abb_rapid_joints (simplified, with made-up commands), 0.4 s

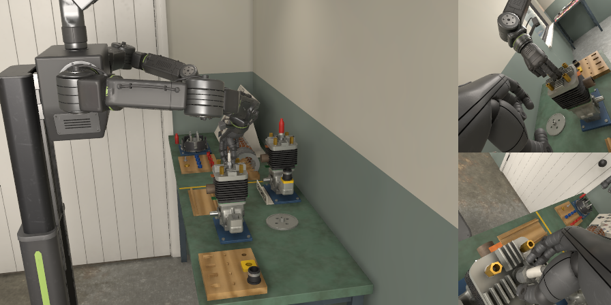R joints 89 22 -107 85 116 -55 -57, 482 1 245, 4 -14 -99, -33 93 -14, 30, tips 13 18 104, 20 60 105, 5 60 105, -8 34 55, -18 33 50. L joints 79 80 -94 114 129 -37 -61, 447 227 314, 12 -29 -95, -35 88 -31, 18, tips 14 -18 90, 14 -60 91, 5 -36 62, -8 -34 55, -18 -32 50. Torso joints 856. Base. Camera 230 -1392 776, 17 93 -34, 98 -18 -2
T_ROB_R: MoveAbsJ [88.7,21.6,-106.8,85.0,115.5,-54.8,-57.0], v10, fine, tool0;
T_ROB_R: g_MoveTo 29.6;
T_ROB_R: Set_thumb [12.9,18.0,104.3];
T_ROB_R: Set_index [20.0,60.1,105.2];
T_ROB_R: Set_middle [4.8,60.3,105.2];
T_ROB_R: Set_ring [-8.1,34.2,55.4];
T_ROB_R: Set_little [-17.6,33.2,49.5];
T_ROB_L: MoveAbsJ [79.2,79.6,-93.7,113.9,129.3,-37.4,-61.2], v10, fine, tool0;
T_ROB_L: g_MoveTo 17.9;
T_ROB_L: Set_thumb [13.8,-17.9,90.3];
T_ROB_L: Set_index [14.0,-60.4,91.5];
T_ROB_L: Set_middle [5.2,-36.5,62.1];
T_ROB_L: Set_ring [-8.4,-34.1,55.3];
T_ROB_L: Set_little [-18.2,-32.5,49.8];
Set_torso [855.9];
Set_base [0.0,0.0,0.0];

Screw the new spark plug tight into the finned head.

T_ROB_R: MoveAbsJ [84.7,15.4,-102.6,73.7,119.5,-71.8,-87.4], v150, fine, tool0;
T_ROB_R: g_MoveTo 16.1;
T_ROB_R: Set_thumb [13.0,25.2,104.3];
T_ROB_R: Set_index [20.1,51.7,105.3];
T_ROB_R: Set_middle [4.8,51.9,105.3];
T_ROB_R: Set_ring [-8.1,34.2,55.5];
T_ROB_R: Set_little [-17.4,33.2,49.6];
T_ROB_L: MoveAbsJ [79.1,79.6,-93.7,113.9,129.2,-37.2,-61.2], v10, fine, tool0;
T_ROB_L: g_MoveTo 18.3;
T_ROB_L: Set_thumb [13.8,-17.8,90.3];
T_ROB_L: Set_index [14.1,-60.1,91.4];
T_ROB_L: Set_middle [5.2,-36.5,61.7];
T_ROB_L: Set_ring [-8.4,-34.2,55.3];
T_ROB_L: Set_little [-17.4,-32.7,50.1];
Set_torso [857.0];
